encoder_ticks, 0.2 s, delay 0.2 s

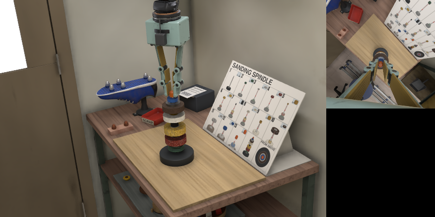R joints -19 44 90 0 46 162, 838 283 280, 0 0 -100, 61 -79 0, 19. Torso joints 230. Camera 225 -1036 858, 36 84 -41, 90 -43 -8
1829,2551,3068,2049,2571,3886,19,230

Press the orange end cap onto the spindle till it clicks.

1829,2562,3070,2049,2560,3886,10,229
